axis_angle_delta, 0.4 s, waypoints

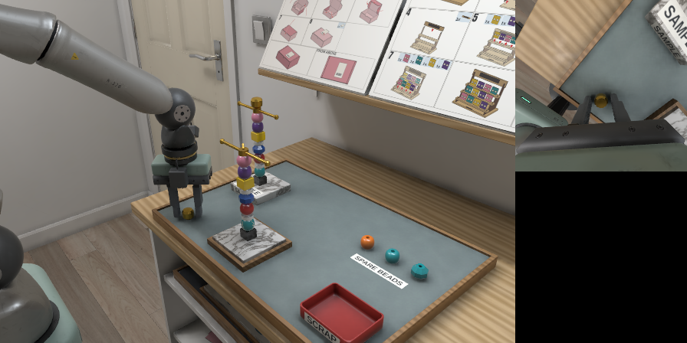R 405 -43 39, 0 0 -100, 74 -68 0, 36. Camera 30 -779 525, 54 71 -44, 78 -62 -4

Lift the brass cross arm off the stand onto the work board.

position: 0.7 -3.3 15.5; rotation: -0.01 0.00 1.00 16.9; gripper: 3.6
